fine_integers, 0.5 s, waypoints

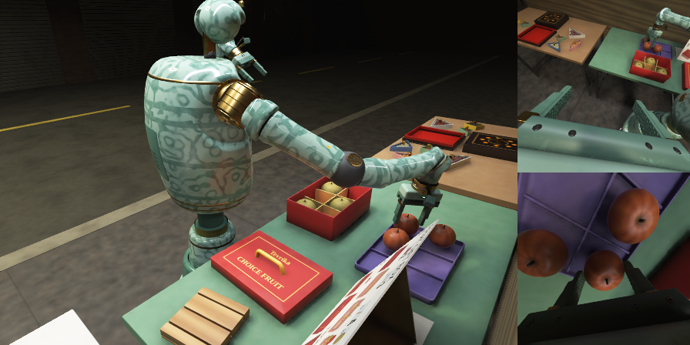R 520 -431 65, -5 15 -99, -91 40 11, 70. L 367 363 417, 51 -58 -63, -82 -56 -13, 110. Base. Camera -275 -1036 637, 38 83 -41, 91 -42 -1
51964,-43104,6520,-16793,26005,2434,7038,36705,36289,41746,22683,-12847,11632,11000,0,0,0

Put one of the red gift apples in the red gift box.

50815,-41375,16603,-16772,25996,2414,6472,36641,36313,41782,22681,-12855,11647,11000,26,-23,3
